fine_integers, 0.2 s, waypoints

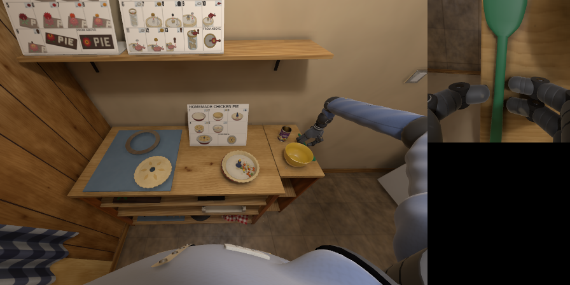R 830 -686 2, 0 0 -100, -1 100 0, 22, tips 0 -23 159, 15 21 160, -15 22 160. Base. Head 0 49. Camera 136 -10 836, 66 0 -75, 0 -100 -1
83021,-68646,225,-133,31406,-13,2230,0,-2330,15855,1517,2149,15991,-1517,2153,15991,0,0,0,0,8483

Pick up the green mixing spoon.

83019,-68639,197,-38,31394,-62,1629,0,-1830,15855,1517,1649,15991,-1517,1653,15991,5,31,0,79,8321
